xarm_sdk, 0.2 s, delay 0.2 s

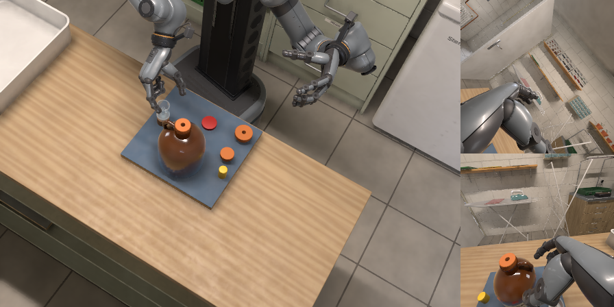R 495 281 211, 3 62 -79, 98 -17 -10, 42, tips 16 6 123, 27 86 125, 6 44 75, -13 40 66. L 314 512 385, 82 -57 8, -57 -82 1, 96, tips 17 13 122, 29 -106 124, 6 -107 125, -18 -107 121. Camera 1087 875 1476, -41 -26 -88, -68 73 10
right.set_servo_cartesian([495.2, 280.7, 210.6, -173.0, -37.6, 76.2])
right.set_gripper_position(376)
right.move_thumb(16.4, 6.1, 123.3)
right.move_index(27.2, 86.4, 125.2)
right.move_middle(5.6, 43.6, 74.9)
right.move_ring(-13.1, 40.5, 66.4)
left.set_servo_cartesian([313.8, 511.7, 384.8, 6.2, -85.6, 139.0])
left.set_gripper_position(850)
left.move_thumb(16.8, 12.6, 122.0)
left.move_index(29.1, -105.9, 123.5)
left.move_middle(5.6, -106.9, 124.6)
left.move_ring(-18.0, -107.0, 121.0)

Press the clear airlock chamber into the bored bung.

right.set_servo_cartesian([471.3, 230.2, 150.0, -171.9, -43.5, 79.6])
right.move_thumb(16.5, 6.2, 123.3)
right.move_index(27.1, 86.6, 125.2)
right.move_middle(5.6, 43.7, 74.2)
right.move_ring(-13.2, 40.5, 66.5)
left.set_servo_cartesian([313.6, 512.7, 384.4, 7.0, -85.5, 138.3])
